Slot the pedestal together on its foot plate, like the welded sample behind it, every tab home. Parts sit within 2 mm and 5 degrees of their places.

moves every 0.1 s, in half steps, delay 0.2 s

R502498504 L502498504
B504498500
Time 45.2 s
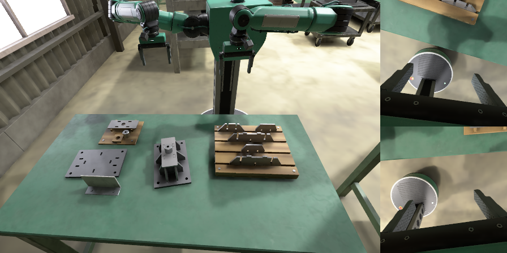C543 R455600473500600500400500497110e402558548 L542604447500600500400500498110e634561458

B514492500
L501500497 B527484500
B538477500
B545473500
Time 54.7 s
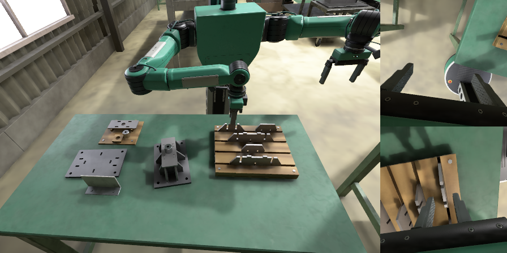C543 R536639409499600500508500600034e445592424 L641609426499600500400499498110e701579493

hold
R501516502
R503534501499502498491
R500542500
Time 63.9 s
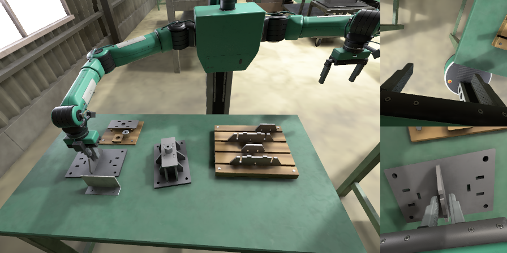C543 R392651377501600500600499497020e391591471 L641609426500600500400500498110e701579493

R561422496500478500500
R588446491500474500500
R603468490500472500500
R608480492500472500500
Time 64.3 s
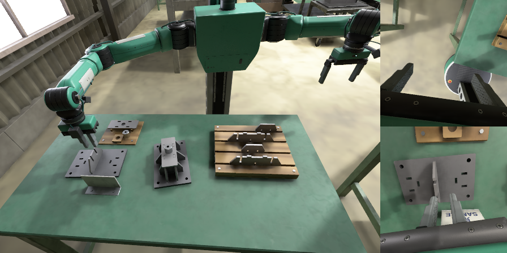C543 R399633377501600500600500509023e392587469 L641609426500600500400500498110e701579493

R608490492500472500500e523494461
R608496492500472500503
R608498492502474499500
R608500492502474499500
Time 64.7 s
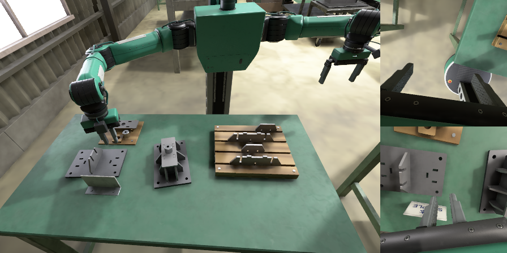C543 R422628374500600500595500530023e395586463 L641609426500600500400500498110e701579493

R608498492499472498500
R608498492499472498500
R608498492500472500500
R608498492500472500500e550494448
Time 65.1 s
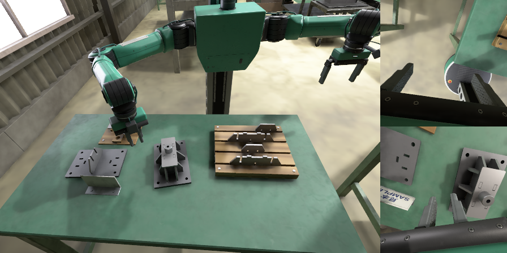C543 R446628372500600500587500549026e402586454 L641609426500600500400500498110e701579493

R608498492500472500503
R607498490500472500500
R607500490499474498500
R606500493499474498500
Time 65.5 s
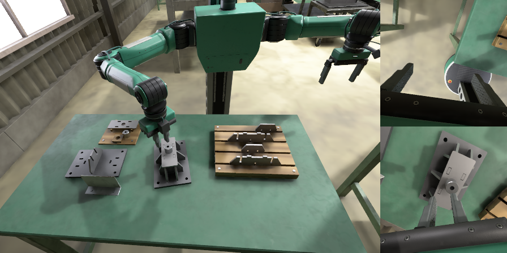C543 R470628370499600500574500567029e413586443 L641609426500600500400500498110e701579493

R606498493500472500500
R608498492500472500500
R607498490499472498503
R605498491499472498500
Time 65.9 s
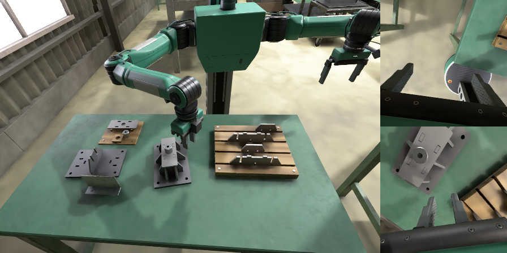C543 R494628368499600500559500581029e427586432 L641609426500600500400500498110e701579493

R604498492500474500500
R606500493500474500500
R606500493499472498500
R604502492497472499500
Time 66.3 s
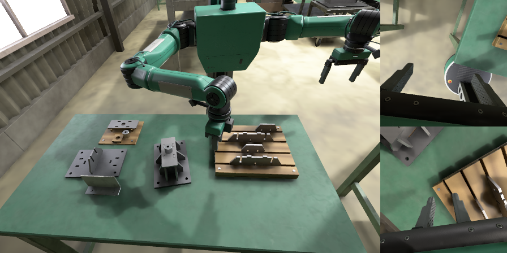C543 R518628365499600501540500591032e446585423 L641609426500600500400500498110e701579493

R599504492497474499500
R589506493499476498503
R565518496500480500500
R539530498500484500500
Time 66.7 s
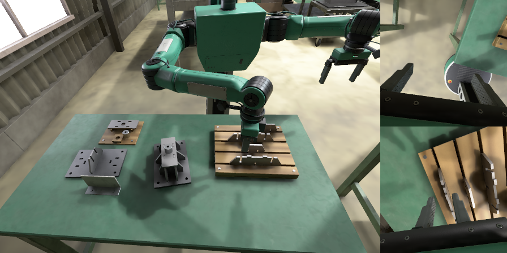C543 R541629363499600500521500598032e466585418 L641609426500600500400500498110e701579493

R516532501499490498500
R501526502
R496514502
hold
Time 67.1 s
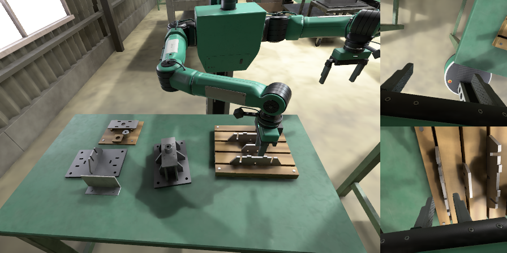C543 R552635362500600501508499600035e477587417 L641609426499600500400499498110e701579493

hold
hold
hold
R496498502
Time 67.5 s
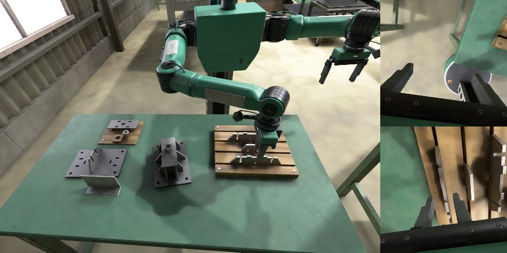C543 R552637362500600500508500600035e476588417 L641609426499600500400499498110e701579493

R495498503
hold
hold
hold
R497514504
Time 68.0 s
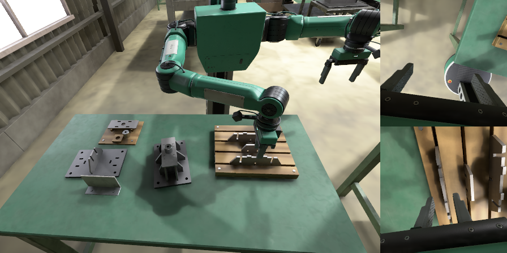C543 R552637362500600500508500600035e476588417 L641609426499600500400499498110e701579493

R497530504500500500491
R497536504
R499536503500500500486
R499530503
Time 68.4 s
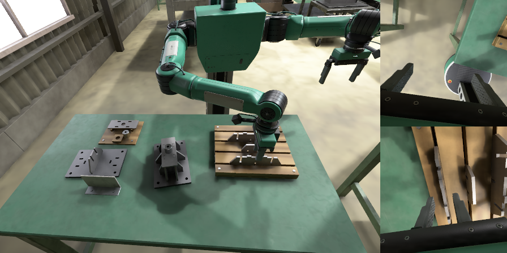C543 R551642363500600500508500600026e476590417 L641609426499600500400499498110e701579493

R497522504
R497512504
hold
hold
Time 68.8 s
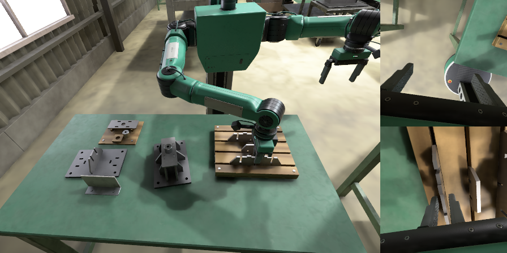C543 R552648363500600500508500600020e476593417 L641609426499600500400499498110e701579493

R498496501500500500480
hold
hold
hold
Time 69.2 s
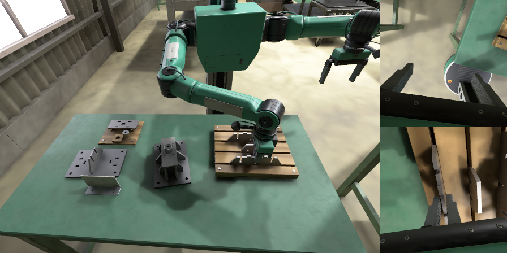C543 R552648363500600500508500600006e476594418 L641609426499600500400499498110e701579493

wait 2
R499474503
R499448503
R498416501
R493398504
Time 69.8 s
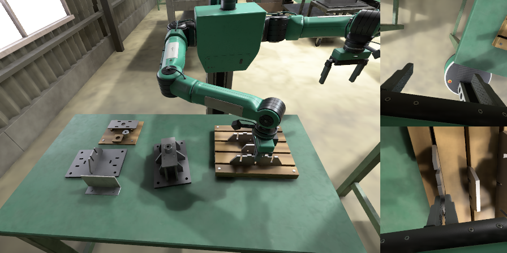C543 R552643363500600501508499600006e476591417 L641609426499600500400499498110e701579493

R468398507
R437414509
R413440510500498500500
R399462513
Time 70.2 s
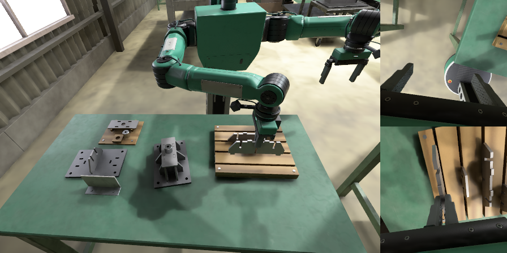C543 R547625363500600500508500600006e473583417 L641609426499600500400499498110e701579493

R392478517
R392488517
R391494515500498500500
R389496516
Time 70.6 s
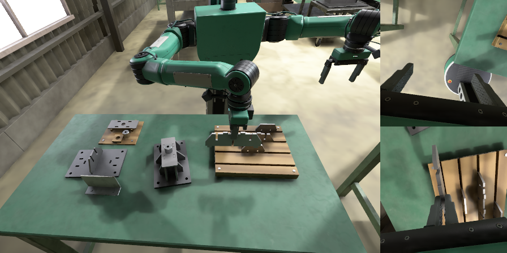C543 R526618366500600500507500600006e454579420 L641609426499600500400499498110e701579493

R389496516
R391496515
R391496515
R391494515500498500500
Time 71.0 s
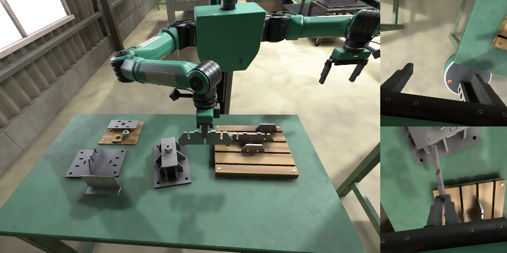C543 R502618369500600500506500600006e435581428 L641609426499600500400499498110e701579493

R391494515
R392496517
R394496516
R393494514500498500500
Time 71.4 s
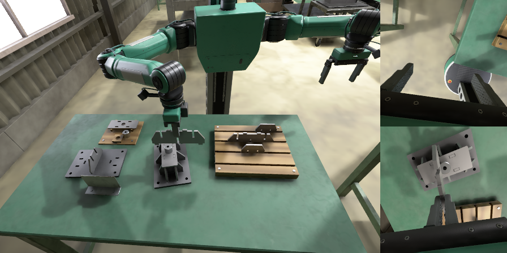C543 R478618371500600500505500600006e418582438 L641609426499600500400499498110e701579493

R393494514
R392496517
R392496517
R394494516
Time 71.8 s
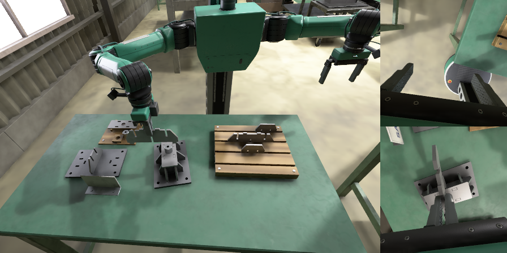C543 R454618374500600500504500600006e406583450 L641609426500600500400500498110e701579493

R393494514
R393496514501498502500e473494543
R394496516
R395496515
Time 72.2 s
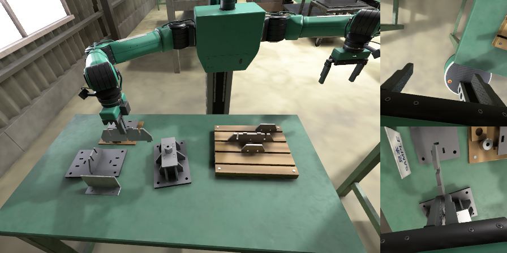C543 R430618377500600500504500600006e397583461 L641609426500600500400500498110e701579493

R395500515500500500500
R396504517500498500500
R404510515
R419518512
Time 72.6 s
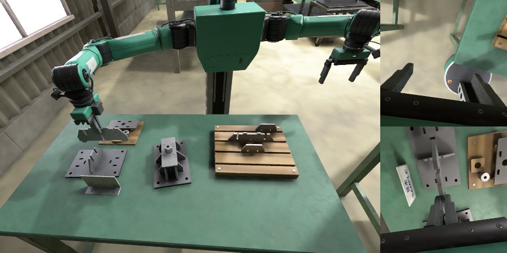C543 R406619380500600500503500600006e392583469 L641609426500600500400500498110e701579493

R451532509
R482542505
R499538503
R502524504
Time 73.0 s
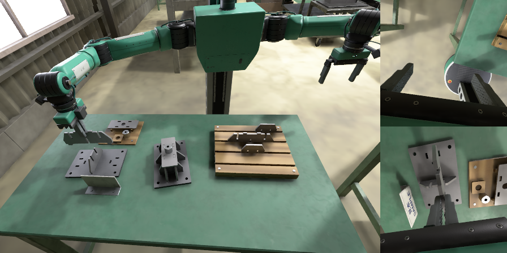C543 R391626382500600500503500600006e389584474 L640609426500600500400500498110e701579493

R502510504
hold
hold
hold
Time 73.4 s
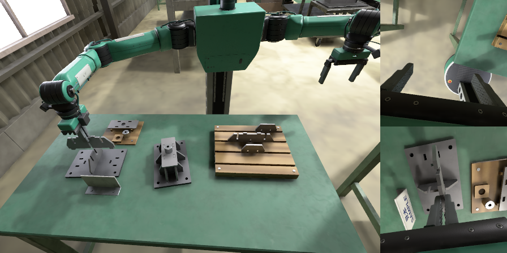C543 R391632382499600500503500600006e389586475 L640609426500600500400500498110e701579493

hold
hold
R505492502
R507492501
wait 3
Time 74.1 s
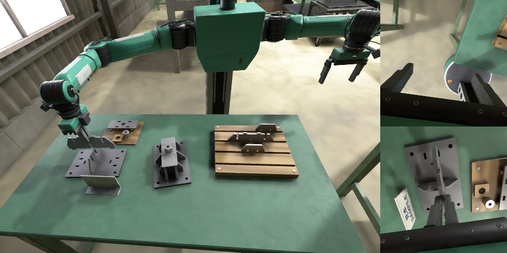C543 R392632382499600500503500600006e389586475 L641609426500600500400500498110e701579493

R502496504
R502498504
R502502504
R501502502
R501502502
R502502504
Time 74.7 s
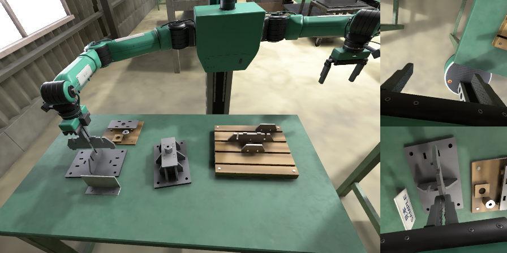C543 R392633382499600500503500600006e389586475 L641609426500600500400500498110e701579493

R502502504
R502502504
R501504502
R501504502
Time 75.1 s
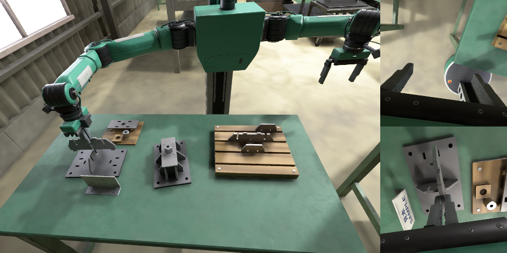C543 R392634382499600500503500600006e389587475 L641609426500600500400500498110e701579493

R501504502
R502506504
R501510502
R501510502
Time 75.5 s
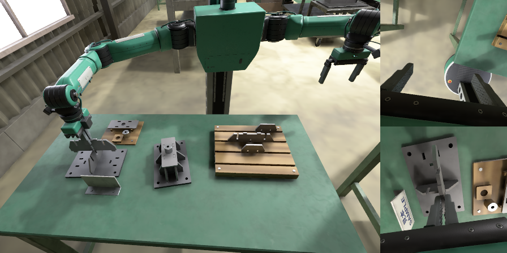C543 R392636382499600500503500600006e389587475 L641609426500600500400500498110e701579493

R501512502
R501514502
R499516503
R499516503
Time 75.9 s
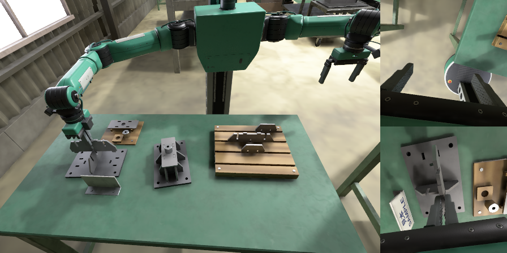C543 R392637382499600500503500600006e389588475 L641609426500600500400500498110e701579493

R499516503
R501514502
R501514502
R501514502
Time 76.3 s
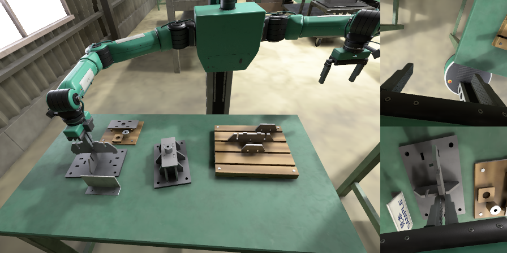C543 R392640382499600500503500600006e389588475 L641609426500600500400500498110e701579493

R499516503
R499516503
R499516503
R499514503
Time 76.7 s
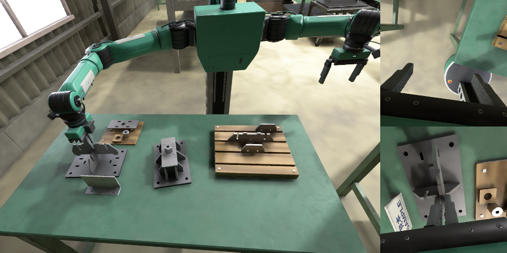C543 R392642382499600500503500600006e389589475 L641609426500600500400500498110e701579493

R499520503
R499524503
R501526502
hold
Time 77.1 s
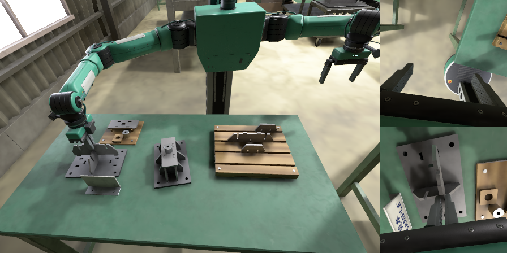C543 R392643382499600499503501600006e389589475 L641609426499600500400499498110e701579493

hold
hold
hold
R501502502500500500510
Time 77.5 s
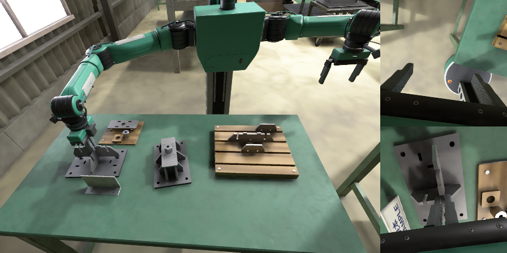C543 R392645382499600500503500600006e389590475 L641609426500600500400500498110e701579492

R501498502499500498509
R502494504
R497492504500500500500
R484492504
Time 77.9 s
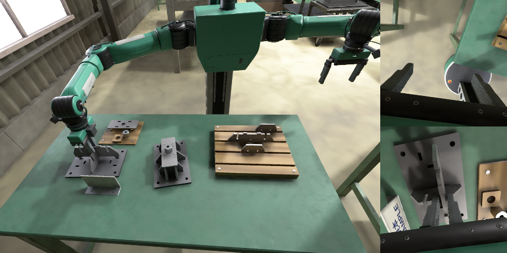C543 R392646382500600500503500600015e389590475 L641609426500600500400500498110e701579493

R472498503
R479508502
R492514502500500500497e502498499
R501518502
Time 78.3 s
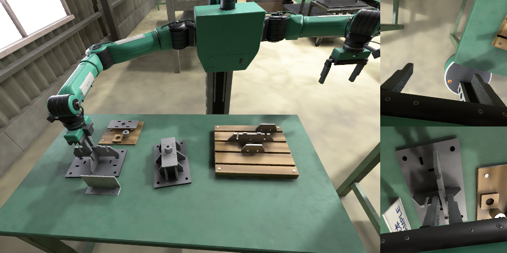C543 R389645382500600500503500600015e389590476 L641609426500600500400500498110e701579493

R501516502
hold
R501500502
R501498502498500501488
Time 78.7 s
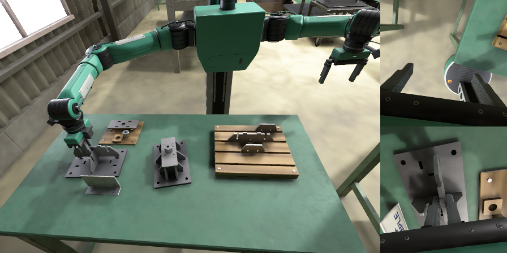C543 R388649382500600500503500600012e389590475 L641609426500600500400500498110e701579493

hold
R502498504500500500500
hold
hold
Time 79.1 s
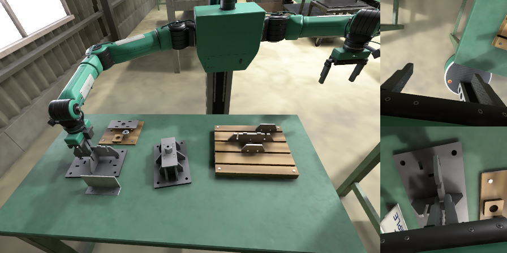C543 R387649382499600500503500600006e389590476 L641609426500600500400500498110e701579493

hold
R501500502
R501504502
R501508502
R501514502
R501516502
R501514502
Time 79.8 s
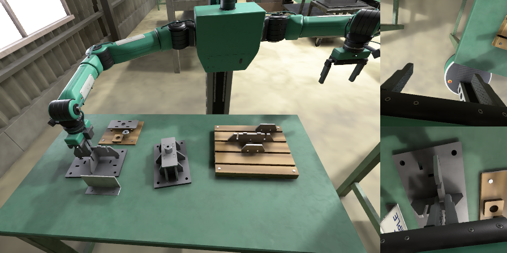C543 R387650382499600500503500600006e389590476 L641609426500600500400500498110e701579493

R502514504
R502514504
R504518503
R503520501
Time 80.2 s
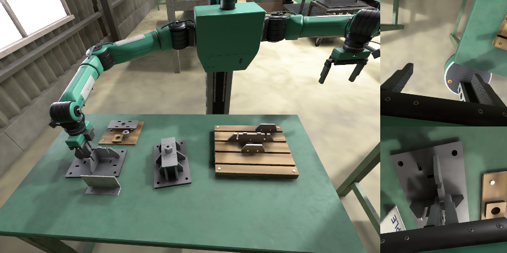C543 R387652382500600499503501600006e389591476 L641609426500600500400500498110e701579493

R503522501
R504516503
R504520503
R504524503
